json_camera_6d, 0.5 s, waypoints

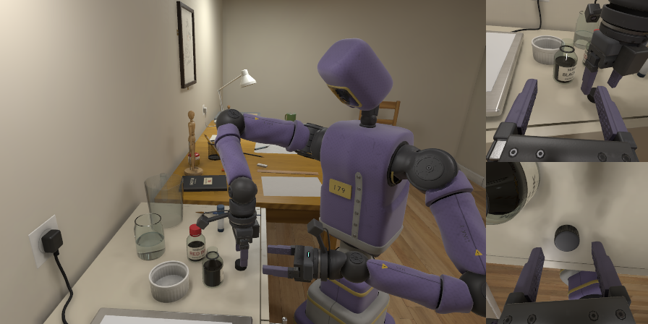R -4 234 769, -2 94 34, -20 -34 92, 52. L 62 217 672, -97 -2 23, 22 -32 92, 63. Camera 1323, 2 -94 -34
{"right": {"position": [-0.004, 0.234, 0.769], "rotation": [-0.980, 0.049, -0.191, -0.196, -0.337, 0.921], "gripper": 0.052}, "left": {"position": [0.062, 0.217, 0.672], "rotation": [-0.058, -0.946, -0.319, 0.219, -0.323, 0.921], "gripper": 0.063}}

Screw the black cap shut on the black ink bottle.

{"right": {"position": [-0.006, 0.258, 0.778], "rotation": [-0.981, 0.058, -0.187, -0.196, -0.339, 0.920], "gripper": 0.052}, "left": {"position": [0.062, 0.217, 0.672], "rotation": [-0.058, -0.946, -0.318, 0.219, -0.323, 0.921], "gripper": 0.063}}
